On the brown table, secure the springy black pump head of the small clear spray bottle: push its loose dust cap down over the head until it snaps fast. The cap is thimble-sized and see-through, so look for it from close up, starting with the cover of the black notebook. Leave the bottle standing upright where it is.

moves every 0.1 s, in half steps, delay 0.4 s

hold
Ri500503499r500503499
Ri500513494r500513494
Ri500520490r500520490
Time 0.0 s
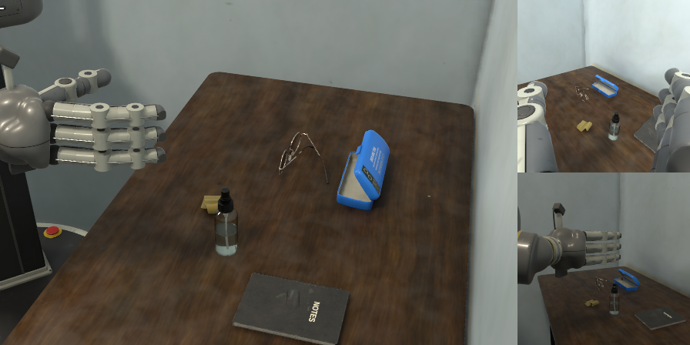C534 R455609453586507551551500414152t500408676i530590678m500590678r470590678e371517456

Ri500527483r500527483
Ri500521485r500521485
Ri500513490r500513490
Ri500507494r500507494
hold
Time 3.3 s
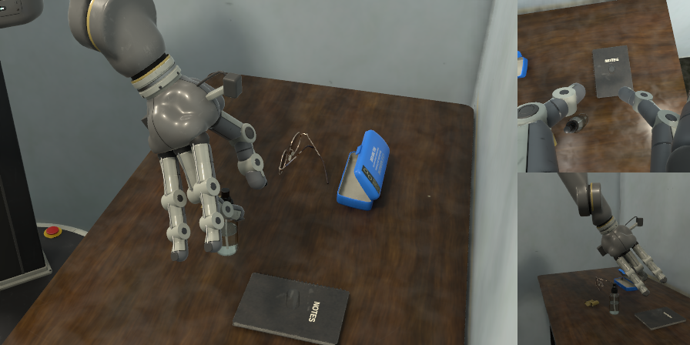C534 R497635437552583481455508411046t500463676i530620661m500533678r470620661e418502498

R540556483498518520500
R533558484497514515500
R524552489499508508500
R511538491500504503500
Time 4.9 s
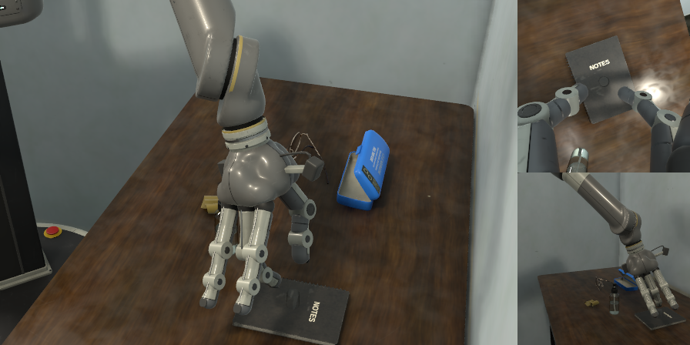C534 R511659429528592472438495422038t500468676i530622659m500529678r470622659e447536514

R506518495t500505500m500494500
R503512498t500505500m500494500
R500506497t500505500m500494500
Rt500505500m500494500
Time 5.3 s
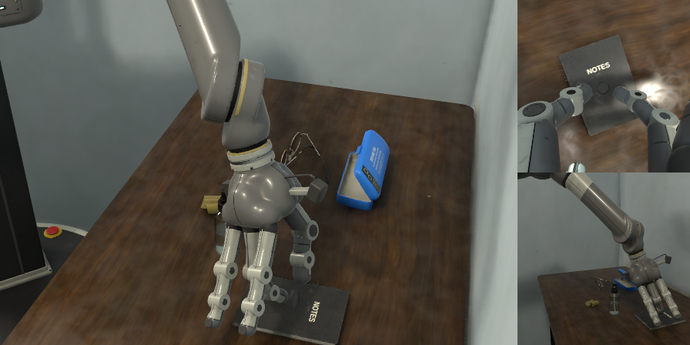C534 R512666428528592472438495422025t500473676i530622659m500522678r470622659e449542512

Rt500503499i500502498m500494498r500502498
R500500500t500510496i500499500m500483492r500499500
Rt500517493i500496503m500472486r500496503
Rt500520491i500493505m500470484r500493505
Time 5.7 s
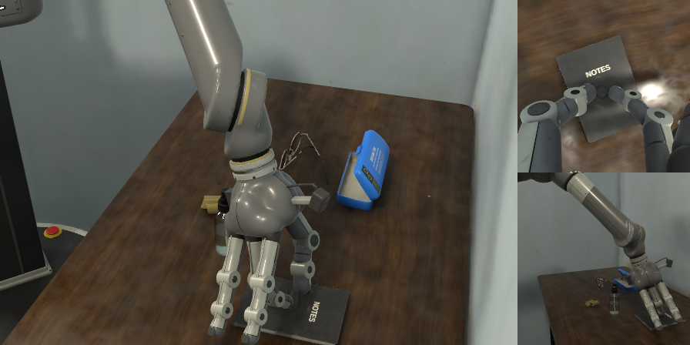C534 R513668427528592472438496422015t500478676i530622659m500516679r470622659e449544511

R500500500t500521491i500494504m500469484r500494504
R500498500i500497502r500497502
R500490500t500520492i500499500r500499500
R500476500
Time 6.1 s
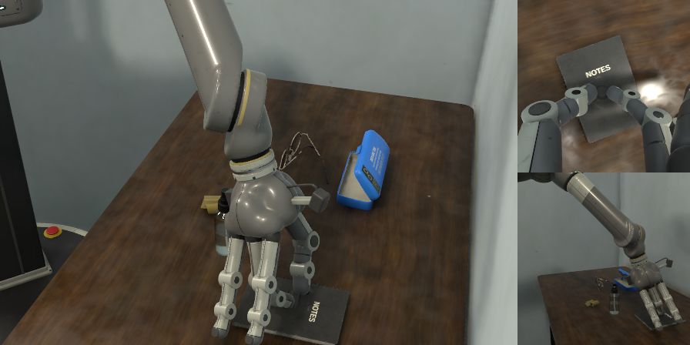C534 R513668427528592472438496422012t500479675i530613666m500514678r470613666e449544511

R497458502501498502500
R495440507502498503500
R488426517504498505500
R482416525504496505500
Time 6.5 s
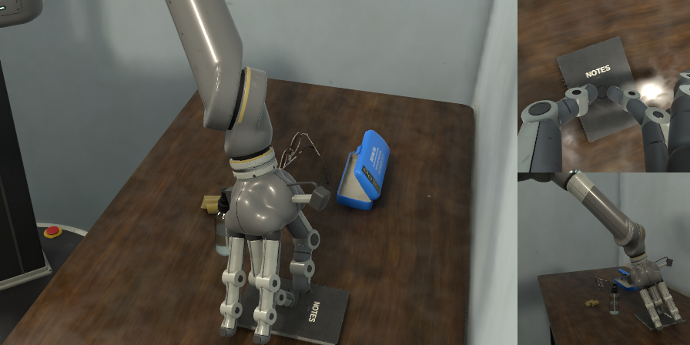C534 R513665427528592472438495422012t500479675i530604673m500514678r470604673e449542511

R470420539507496505500
R460430552507498505500
R453446563505498506500
R446464571505496506500
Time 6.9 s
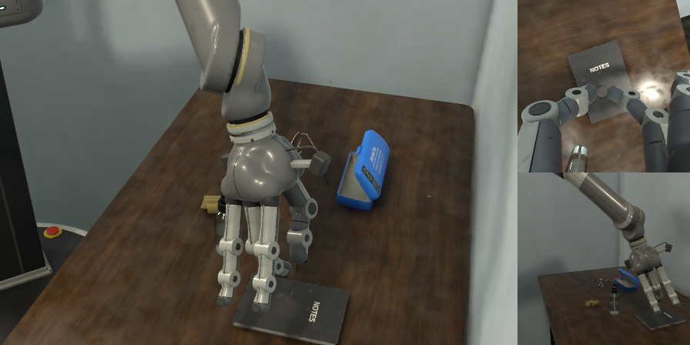C534 R510650431527593475440496420012t500479675i530602674m500514678r470602674e446530516

R446482571505496506500
R450494565
R460500555504498505500
R466504545504498505500
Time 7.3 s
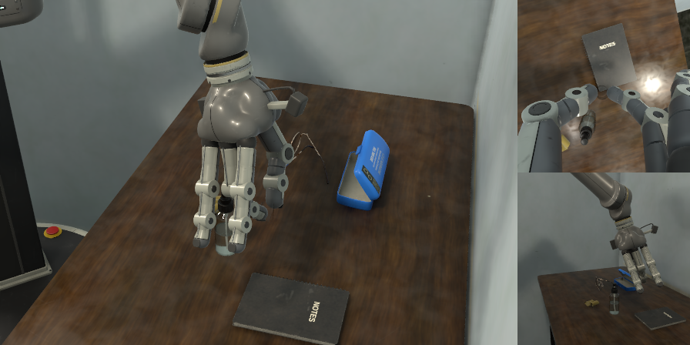C534 R500638444524595478442497419012t500479675i530602674m500514678r470602674e439514525

R477506529
R487506518
R495506509
R498504504501500502500
